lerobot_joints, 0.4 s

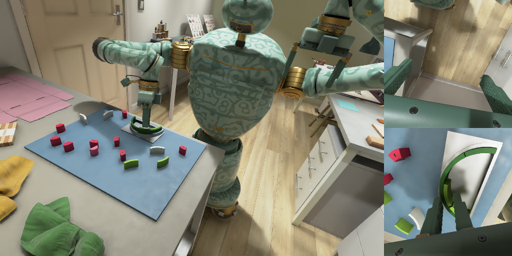R joints 105 65 -79 139 -132 106 110, 456 -227 821, 23 8 -97, -91 -33 -24, 18. L joints 151 53 -72 121 -104 154 -161, 344 226 1077, 0 0 -100, 0 100 0, 110. Torso joints 127. Base. Camera 977 78 1218, -81 -21 -55, -34 93 15
{"right_j1.pos": 105.1, "right_j2.pos": 64.9, "right_j3.pos": -78.7, "right_j4.pos": 139.3, "right_j5.pos": -131.7, "right_j6.pos": 106.4, "right_j7.pos": 110.5, "right_grip.pos": 16, "left_j1.pos": 150.6, "left_j2.pos": 53.1, "left_j3.pos": -72.3, "left_j4.pos": 121.0, "left_j5.pos": -103.9, "left_j6.pos": 153.6, "left_j7.pos": -160.8, "left_grip.pos": 100, "t1.pos": 126.5, "forward.pos": 0.0, "left.pos": 0.0, "turn_left.pos": 0.0}

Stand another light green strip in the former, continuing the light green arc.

{"right_j1.pos": 112.3, "right_j2.pos": 49.0, "right_j3.pos": -83.0, "right_j4.pos": 123.1, "right_j5.pos": -125.0, "right_j6.pos": 109.4, "right_j7.pos": 91.3, "right_grip.pos": 16, "left_j1.pos": 151.0, "left_j2.pos": 53.1, "left_j3.pos": -72.3, "left_j4.pos": 120.8, "left_j5.pos": -103.9, "left_j6.pos": 153.9, "left_j7.pos": -161.0, "left_grip.pos": 100, "t1.pos": 125.3, "forward.pos": 0.0, "left.pos": 0.1, "turn_left.pos": 0.0}
